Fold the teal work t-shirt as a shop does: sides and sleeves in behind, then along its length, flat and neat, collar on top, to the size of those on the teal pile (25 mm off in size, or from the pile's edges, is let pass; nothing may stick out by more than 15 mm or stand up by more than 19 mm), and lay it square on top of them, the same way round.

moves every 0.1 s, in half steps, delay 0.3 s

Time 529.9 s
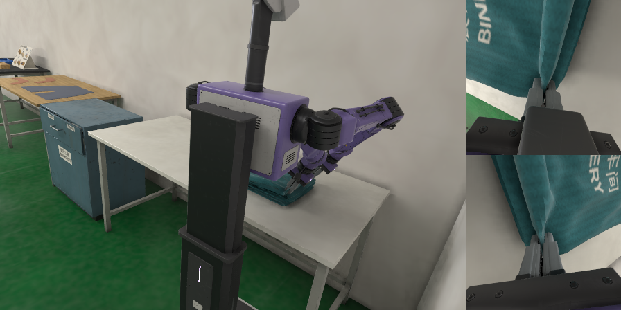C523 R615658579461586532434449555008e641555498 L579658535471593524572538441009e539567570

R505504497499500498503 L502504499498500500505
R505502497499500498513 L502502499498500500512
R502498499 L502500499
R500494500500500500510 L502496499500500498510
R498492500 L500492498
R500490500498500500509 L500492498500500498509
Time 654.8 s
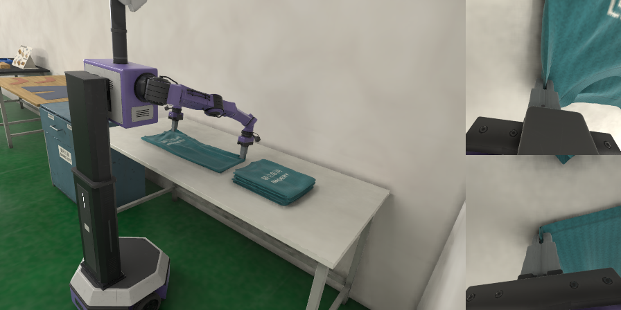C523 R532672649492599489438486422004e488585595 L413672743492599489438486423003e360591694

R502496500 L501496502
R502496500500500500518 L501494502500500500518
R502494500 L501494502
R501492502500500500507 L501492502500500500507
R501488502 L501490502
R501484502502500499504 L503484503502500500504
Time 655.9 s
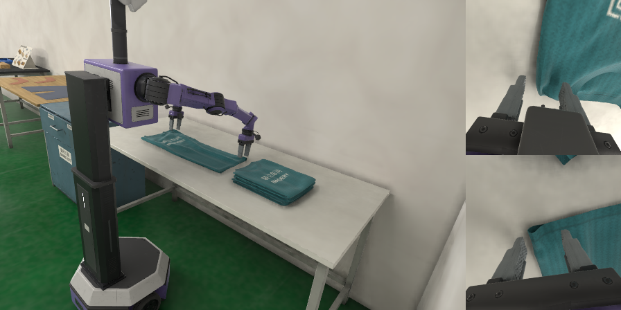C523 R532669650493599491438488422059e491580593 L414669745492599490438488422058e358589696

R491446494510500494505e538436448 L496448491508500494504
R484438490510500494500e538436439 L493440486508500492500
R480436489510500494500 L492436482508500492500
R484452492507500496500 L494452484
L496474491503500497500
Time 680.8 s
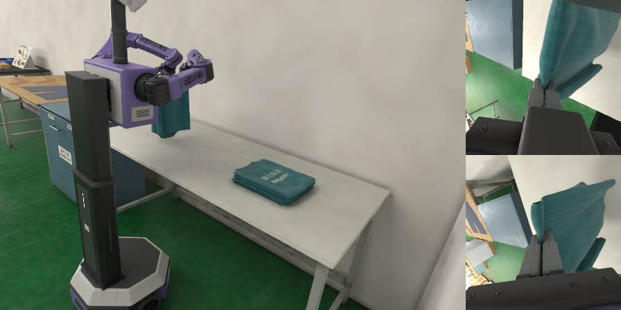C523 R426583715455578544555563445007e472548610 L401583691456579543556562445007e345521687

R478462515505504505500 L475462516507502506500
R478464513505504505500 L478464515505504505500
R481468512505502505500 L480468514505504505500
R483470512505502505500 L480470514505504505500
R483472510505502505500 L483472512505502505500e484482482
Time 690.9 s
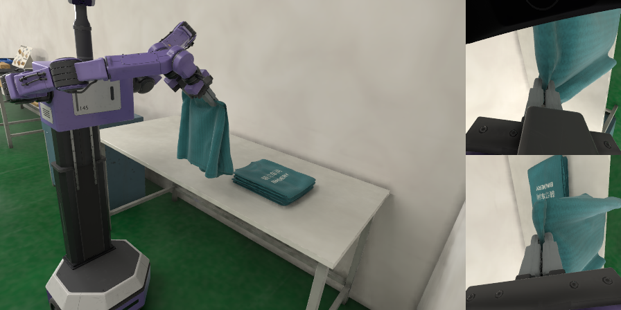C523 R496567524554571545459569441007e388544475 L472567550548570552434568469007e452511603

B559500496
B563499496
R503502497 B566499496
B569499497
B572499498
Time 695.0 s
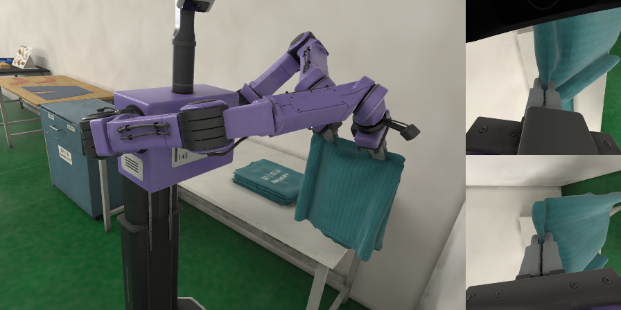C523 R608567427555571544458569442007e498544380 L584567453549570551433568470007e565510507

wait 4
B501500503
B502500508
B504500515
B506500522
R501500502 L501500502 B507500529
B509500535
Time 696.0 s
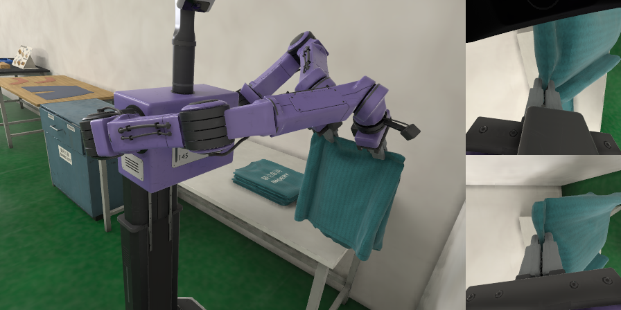C523 R608567429554571545459569441007e501544380 L584567455549570552434568469007e565510509

B511500540
B512501546
R501500502 B513501552
L500500502 B515501557
B516501561
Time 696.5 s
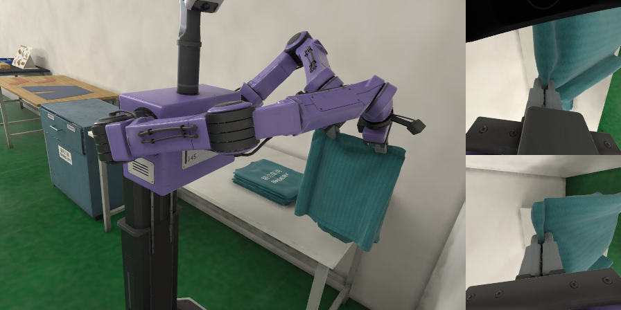C523 R616567444548571551466569437007e517544383 L589567467542570557438568461007e563510519

B517501566
B518501570
B519501574
L500500502 B520502578
B521502581
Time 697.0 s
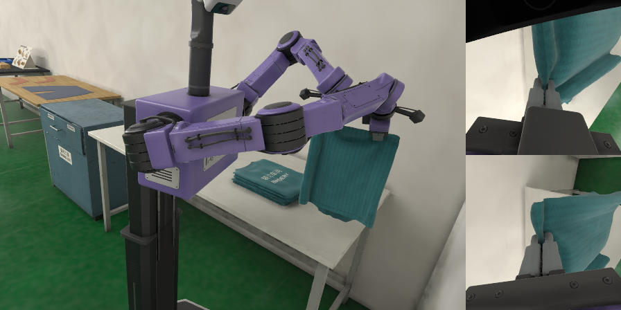C523 R625567475536571561481569431007e543544393 L594567491528570565448568449007e556510536

B522502582
B522502583
B522502585
R498498501 B522502586
L496498501500498500500 B522502586
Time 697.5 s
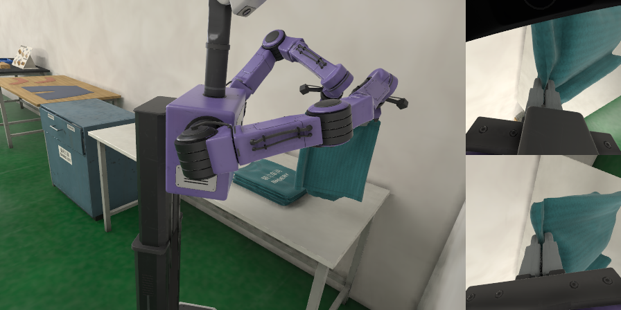C523 R626567516516571569502569428007e572544414 L591567522507570571465568436007e542511555

L498498501 B523502586
B523502585
B522502584
B521502582
B521502580
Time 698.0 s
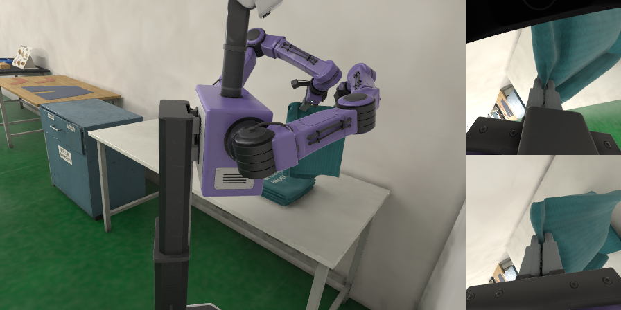C523 R614567559493571570525569432007e594544445 L578567554484570569488568428007e521510569

B520502578
B519502575
R500500498 B518502571
B517502566
B516502562
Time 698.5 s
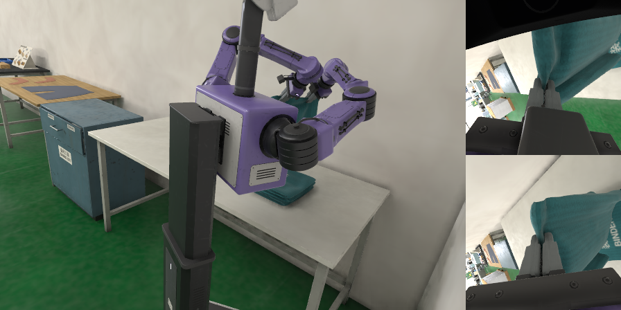C523 R590567594473571565544569443007e605544479 L558567579464570561510568428007e499510575

L501498496 B515502557
B514501552
R500498498 B512501547
B511501542
B509501537
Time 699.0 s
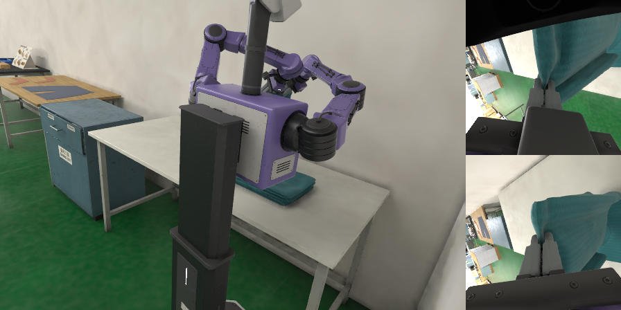C523 R565567616458571557556569455007e607544506 L537567593451570551527568432007e482510576

B507501530
R503498497 B506501524
R503498497 B504501518
L504500499 B502501511
hold
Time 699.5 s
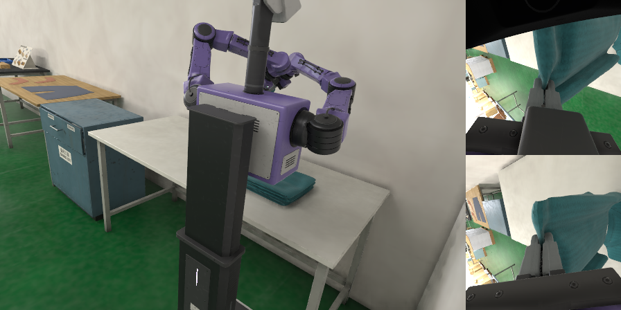C523 R548567625451571551562569463007e605544521 L524567599444571544536568436007e472510575

L503498497
hold
L500498498500502500500
hold
hold
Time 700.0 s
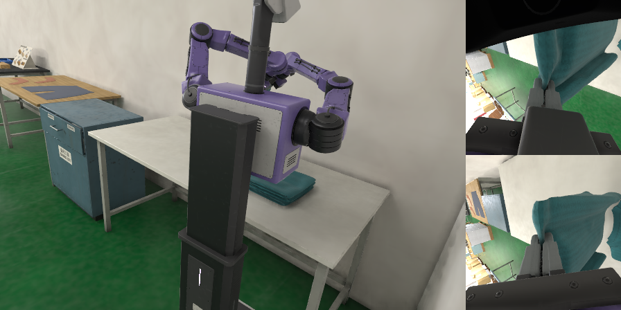C523 R545567626450571550563569465007e605544523 L522567599443570543537568437007e471510574

hold
hold
B500500500
hold
hold
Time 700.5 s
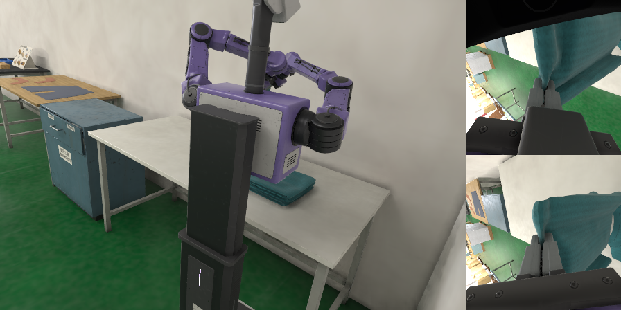C523 R545567626450571550563569465007e605544523 L522567599444570543537568437007e471510574

hold
hold
hold
hold
hold
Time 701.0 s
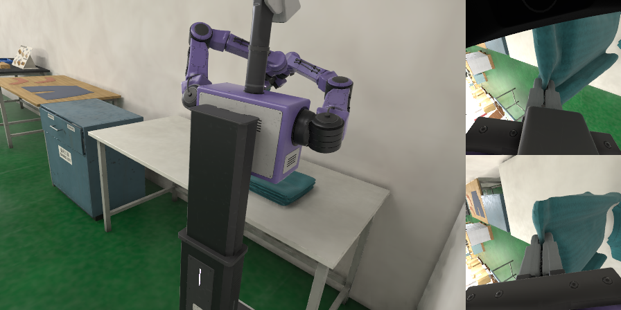C523 R545567626450571550563569465007e605544523 L522567599444570543537568437007e471510574

hold
hold
R500502500500498500500 L498502500499498498500
R498504501502496500500 L498504500496494493500
R498506501 L496506499492494490500
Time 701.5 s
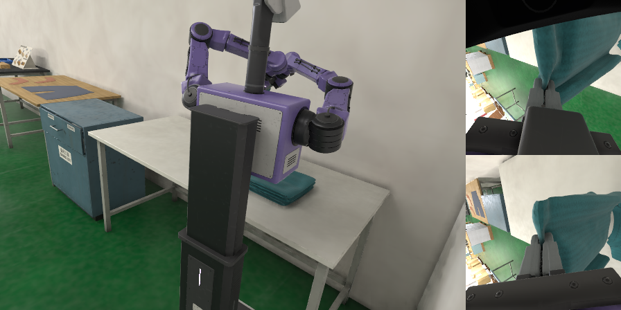C523 R545567626450571550563569465007e605544523 L522567599444570543537568437007e471510574

R495506503 L496508501491494487500
R495508503500498498500 L496510501489494487500
R494510500 L496510501489494487500
R494510500500498498500 L494510500487494486500
R493512502 L494512500485494484500
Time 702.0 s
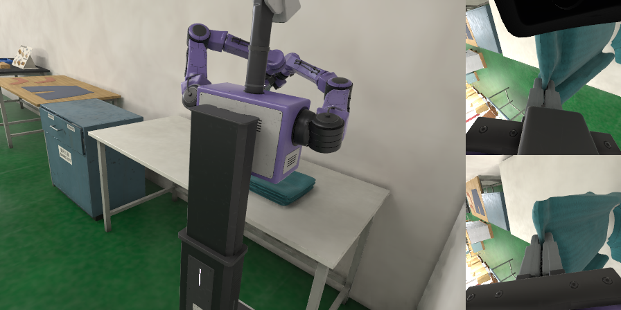C523 R545568627449570549563570466007e604545523 L521568599447576537544562435007e468512576

R493512502502498500500 L494512500485492484500
R493514502 L493514502484492483500
R493512502502498499500 L493514502483490485500e473528518
R493512502 L495514503483490485500
R493512502 L495514503485490486500
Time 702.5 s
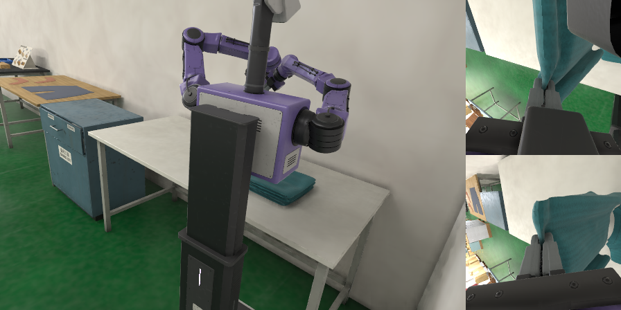C523 R543571627449570549564569467007e604546524 L520571600454585527553550432007e462517579

R493514502500498498500 L493514502485490486500
R493514502 L494514500485490488500
R493514502502498499500 L494512500484490490500
R493514502 L496512501484490492500
R493512502502498500500 L496512501484490492500
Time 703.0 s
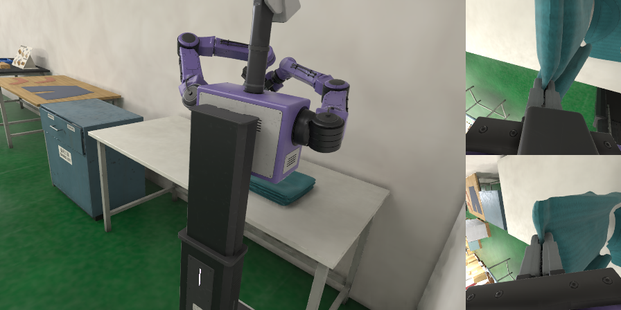C523 R542574628449571549565569468007e603547525 L519574601462591514562537431007e457522582

R495510503 L496512501485490494500
R495510503500498500500 L496510501485492494500
R496510501500498498500 L496510501487492495500
R496508501 L496508499489492495500
R496506501 L498508500490494498500
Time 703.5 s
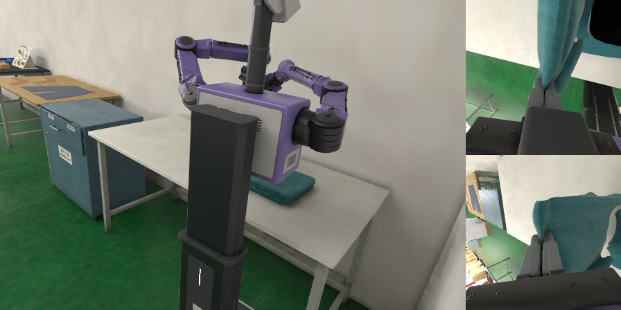C523 R541577629448570549566569470007e602548525 L518577601466594501568525432007e454525583

R498506501 L498506500492496498500
hold
R500502500 L500500500498498500500
R500500498502498500500
hold
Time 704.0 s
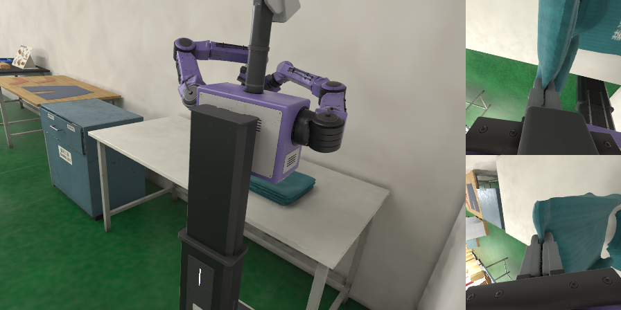C523 R540578629449571548566569470007e601549526 L517578601468595493572519433007e453527584

R500498498
R500498500500500500500
hold
hold
hold
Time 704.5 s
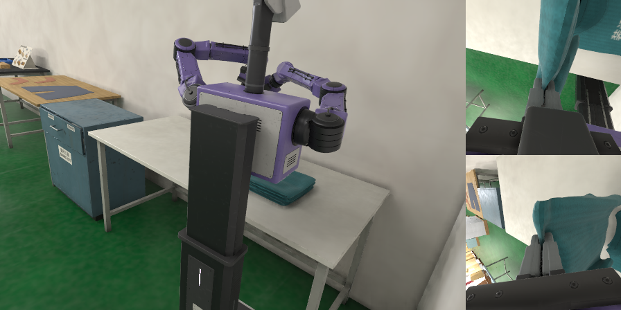C523 R540578629448570549566569471007e601549526 L517578601468595493572519433007e454526584

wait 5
R498500501 L496500501
R495502505501500502500 L493502504500502502500
R490502508503500503500 L490504508501504504500
R487504509503500503500 L489504510503504505500
R485506511503500503500 L487506511502504507500e499508504
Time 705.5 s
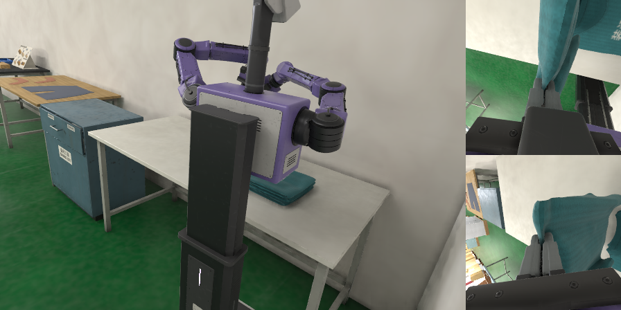C523 R540578629448571548566569471007e601549526 L517578601468595493572519433007e453527584

R487508511503500505500 L487508511502506507500
R487510511505500505500 L485510511504506507500
R487510511505500505500 L487510511504508509500
R487512509505500503500 L487512509504508509500
R489512510505500503500 L490514508504508509500
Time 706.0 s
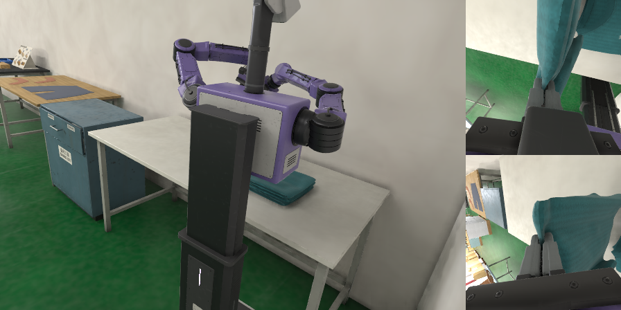C523 R537580631446568550565571472007e598551527 L514580604464593496569523431007e453528584

R490514508505500505500 L490514508504508509500
R492514506 L490514508504508509500
R492516506503500505500 L492514506504508509500
R495516505 L495516505502508509500
R497514503503502503500 L495514503502508507500
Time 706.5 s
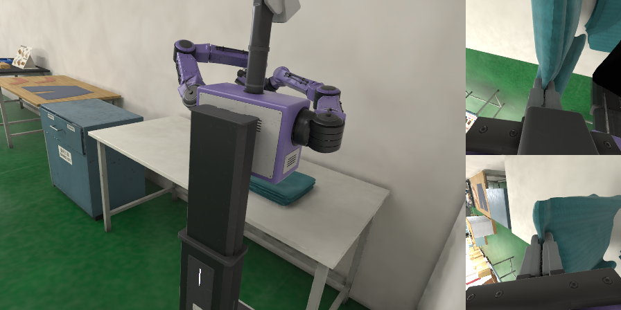C523 R534582633444565552562574474007e597554528 L512582606458591500563529428007e454528585

R498510501 L498512501500506506500
L498508500
L500504500501502502500
R500500500
hold
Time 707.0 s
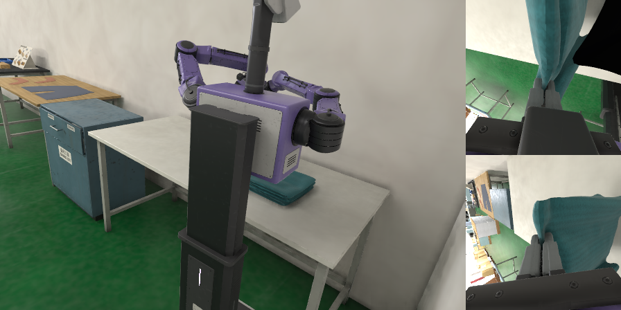C523 R533585634443563553561576475007e597556528 L511585607454588504558534426007e455529586

hold
hold
hold
hold
hold
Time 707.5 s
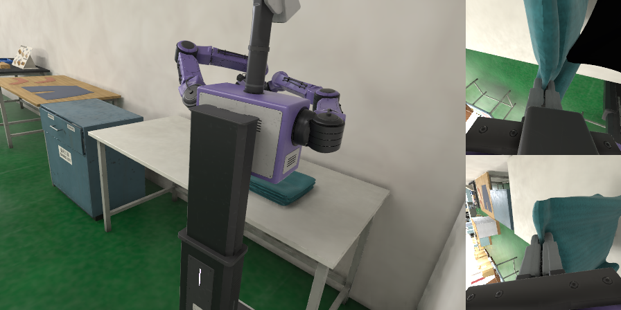C523 R533586635443563554560576475007e597556528 L511586607453588505557535426007e455529586

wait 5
R500506498 L500506498
R503514497 L501512496
R505520495 L503520495
R505522495 L505522495
R508524494 L508524494
R508524492 L510524492
R511524488 L511522490e508514510
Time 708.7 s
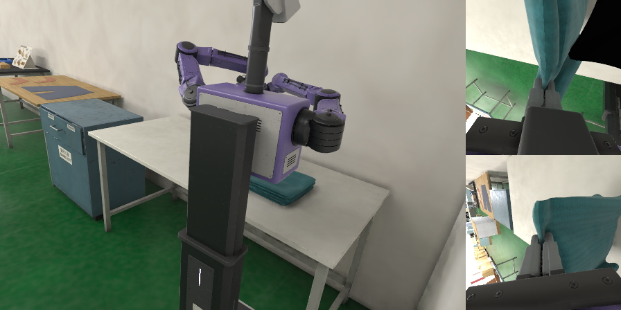C523 R534588634444563554560576475007e599557528 L511589606453588505557535426007e455530587

R514522487 L514522487
R517520484498498500500e527514490 L517520484
R521518483 L519518482499500498500
R526516480497500497500 L524516479
R527514476495500495500 L527514476
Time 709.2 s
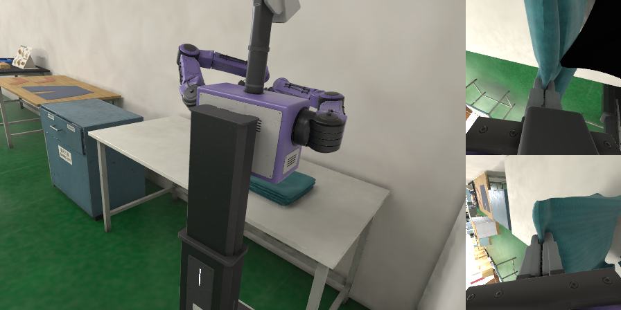C523 R536593632443563553561576475007e603559526 L514593604453588505557535425007e458532589

R530512472496500493500 L530514472499500498500
R532512471496500493500 L532512471
R532512471 L533512469
R534510471497500497500 L535510470e529500507
R535510470497500497500 L534508471500500498500
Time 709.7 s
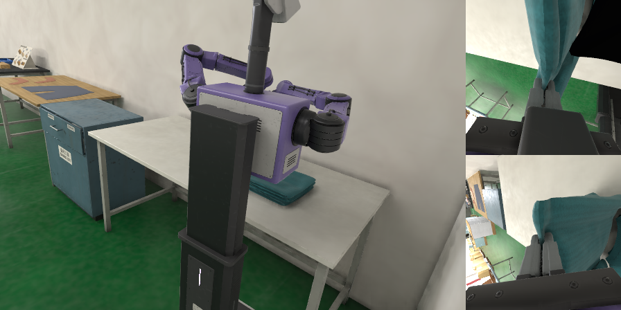C523 R542597627446566552563573473007e610558524 L519597599454589504558533425007e462532590

R535508470497500497500 L535508470
R535508470497500497500 L535508470501500496500
R535508470 L535508470
R535508470496500499500 L535508470501500496500
R534510471496500499500e532504479 L534510471503500497500
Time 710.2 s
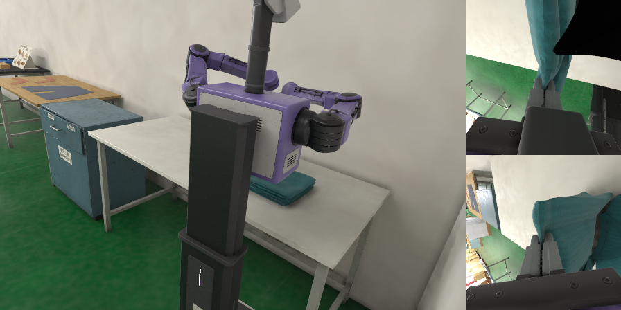C523 R549599621447568550565571471007e617556520 L526599593455589505558533425007e469531591

R532510473497500497500e530506479 L532512473
R529514474497500497500e528504478 L531512475501500496500
R529516476497502497500 L529514476501500496500
R527518476 L527516476e526508504
R524518477496500499500 L524518477501498496500e526510504
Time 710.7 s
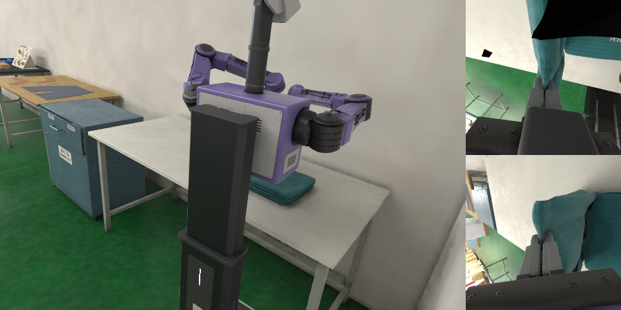C523 R555601615448570549565569470007e624556515 L533601588457590506559533426007e475531591

R526518480496500499500 L524520479e526512504
R523520481496500499500 L523520481e524510504
R521522481496502499500 L521522481502498499500e524510504
R519522482496502499500 L519520482
R518520484496502499500 L518520484503500497500
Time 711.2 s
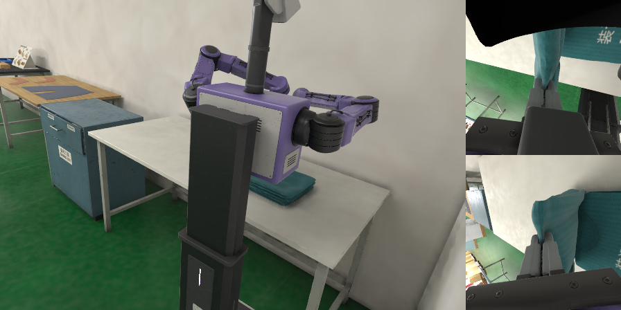C523 R561605611450572548566568467007e628557511 L538605583459591506560532427007e481532592

R516518485 L516518485
R514518487496500499500 L516516487
R513516489 L513516489500498498500
R511514490 L511514490
R508510494
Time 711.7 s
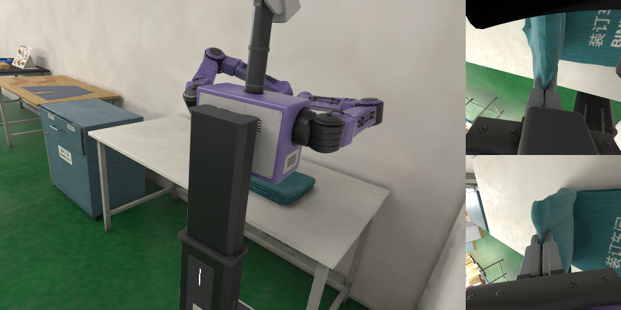C523 R564609608450573547566567465007e631557509 L542609580460591508561532427007e485534592

L503504497
hold
hold
hold
hold
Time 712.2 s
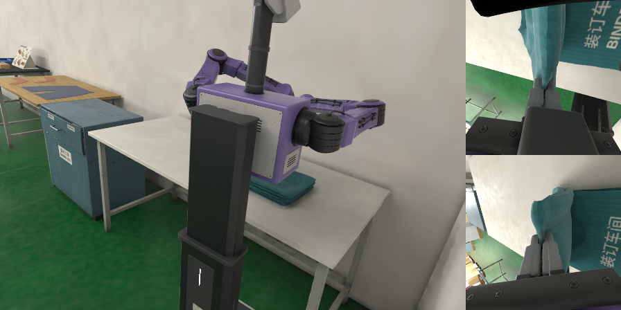C523 R566611606451574546566566464007e632558508 L543611579461592507561532428007e487534592

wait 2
R503502497499500498500 L505504495
R508506494 L508508494500500498500
R513512491 L513512491
R516514487498502500500 L515514489502500499500
R517516488 L518516486502500499500
R520516486498502500500 L520516486
R520518485497500497500 L520518486501498496500e520514503
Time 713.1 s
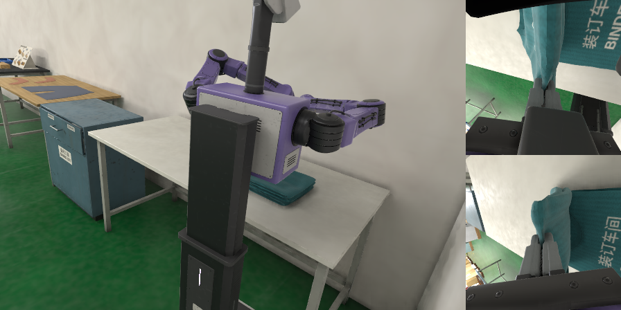C523 R567612605451575545566565464007e633558507 L545612578461592508562532428007e489535592

R520520485497500497500 L520520485501498496500e520516503
R522522485 L520522485e522516502
R523524483496502499500 L523522483503500497500e527514499
R525524482496502499500 L525522482
R528524480496502499500 L528524480503498497500
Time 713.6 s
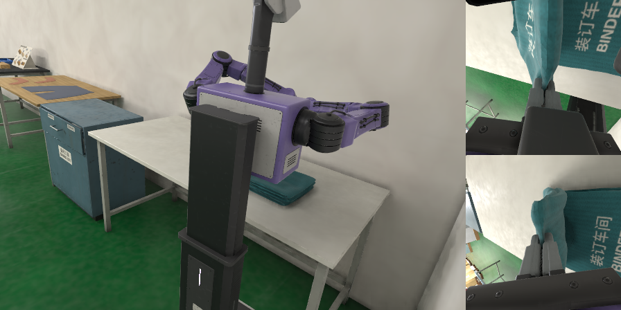C523 R571616603452576544567564462007e635559504 L549616575462592508563532429007e494537592

R528526480497502497500 L528526480503498497500
R528528480497502497500 L528528480503498497500
R528530478495502497500 L528530480
R528530478e516518479 L528530478503498497500
R529532476494500499500e516520479 L528530478503498497500
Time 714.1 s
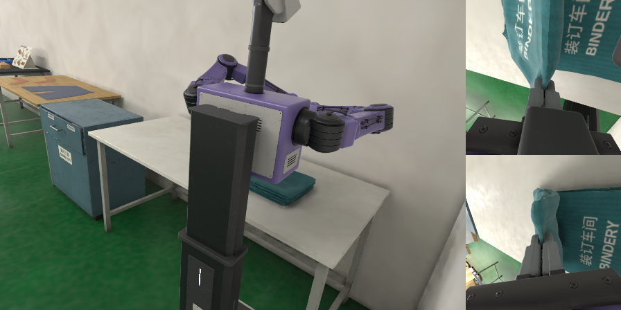C523 R577621599454577543567563460007e638560501 L554621571464593510564532430007e501540591

R529532476 L529532476503498497500e535524492
R529532476496502499500 L529532476503498497500e533522492
R529534476495502497500 L529534476503498497500e535528490
R529534476 L531534477505500497500
R529536476494502499500 L531534477505500497500
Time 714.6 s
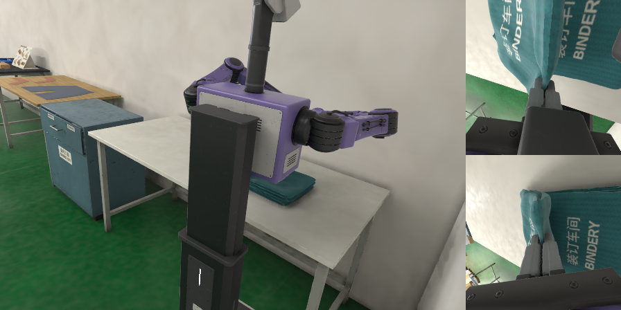C523 R582628594455579541567560457007e641564497 L560628567465593511565533432007e508544589

R529536476494502499500 L529536476505498497500
R531536475494502499500 L529534476503498497500
R531534477494500499500 L529536476503498497500
R529534476494500499500 L529536476503498495500e533530486
R529534476 L529534476
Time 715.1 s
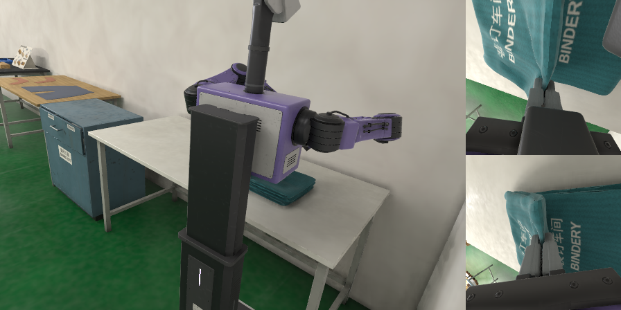C523 R588635589457581539567558454007e643566493 L566635562466593514566534433007e516548586

R529536476494502499500 L529534476503498497500
R527534476 L529532476503498497500
R529534476494502499500 L527532476505498497500
R527532476496502499500 L527532476505498495500
R526530478495502497500 L526530478
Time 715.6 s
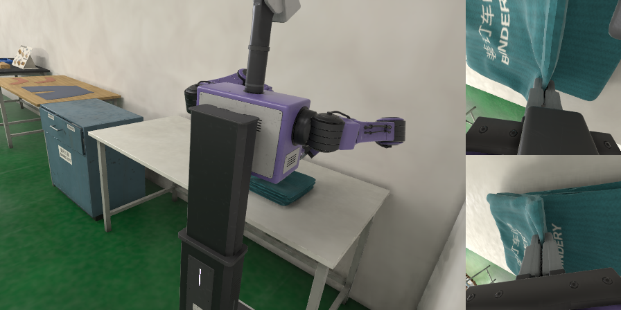C523 R594642585457583536567556452007e645569490 L572642557468594515568534435007e523553582

R524528477 L526530480503498495500e523528483
R524528479495504497500 L524528479503498497500
R522528479 L522528479505498497500
R521526481494504499500 L522526479505498497500
R519524480494504499500 L521524481505498497500
